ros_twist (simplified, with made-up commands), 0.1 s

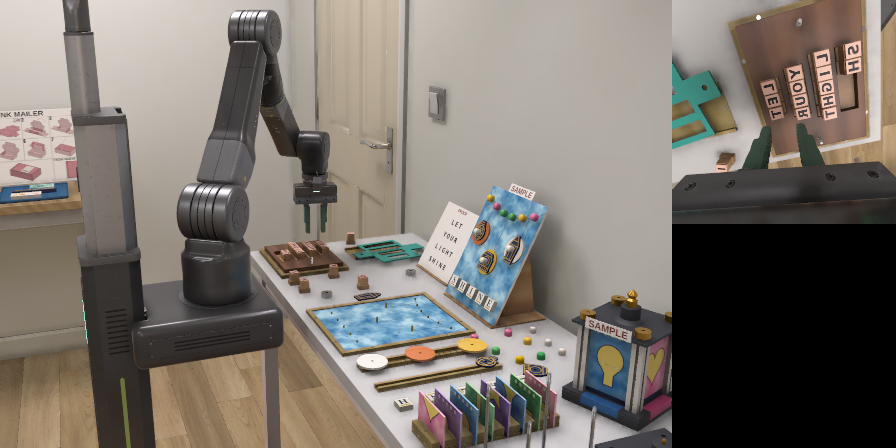R 395 341 78, -1 0 -100, -99 16 1, 30. Base. Camera -217 -1478 653, 33 90 -28, 94 -35 -1

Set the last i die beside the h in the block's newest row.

twist: {linear: {x: 0.249, y: 0.125, z: -0.008}, angular: {x: 0.02, y: -0.01, z: -0.38}}
gripper: {position: 0.030}
cmd_vel: {linear: {x: 0.000, y: 0.000}, angular: {z: 0.00}}
